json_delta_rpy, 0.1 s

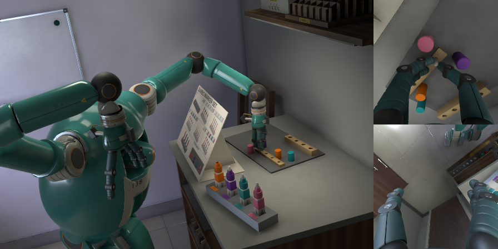R 307 -315 346, 0 0 -100, 0 100 0, 126, tips 0 -75 146, 12 74 147, -12 74 147. L 438 500 43, -1 0 -100, 16 99 0, 10, tips 0 11 147, 12 -10 148, -12 -21 146. Base. Camera 861 -1082 832, -40 84 -37, 92 37 -14

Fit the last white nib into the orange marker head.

{"left": {"grip": 0.00, "thumb": {"thumb_x": 0.0, "thumb_y": -1.0, "thumb_z": -0.8}}}
